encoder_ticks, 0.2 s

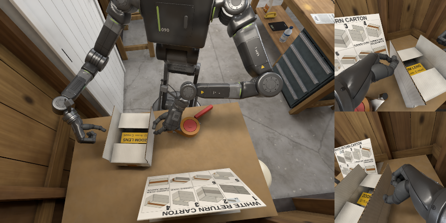R joints 32 33 -12 68 89 -68 -3, 550 -246 176, -14 78 -61, 98 18 0, 10, tips 13 10 124, 20 35 72, 6 35 72, -9 33 67, -20 34 62. L joints 57 37 -85 117 16 -61 115, 435 1 170, 10 -58 -81, -99 -17 1, 0, tips 55 -74 94, 32 -83 126, 6 -36 72, -9 -33 67, -20 -33 62. Torso joints 389. Base. Camera 694 134 874, -43 -14 -89, -23 97 -4
2411,2423,1916,2818,3055,1279,2019,10,13,10,124,20,35,72,6,35,72,-9,33,67,-20,34,62,2691,2467,1076,3383,2228,1358,3354,0,55,-74,94,32,-83,126,6,-36,72,-9,-33,67,-20,-33,62,389,0,0,2048

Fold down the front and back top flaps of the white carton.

2382,2398,1902,2861,3034,1315,2049,10,12,11,124,20,35,72,6,36,72,-10,32,67,-18,34,62,2681,2394,1073,3329,2207,1342,3362,0,53,-74,94,31,-84,126,6,-35,73,-9,-33,68,-19,-34,63,390,0,0,2048
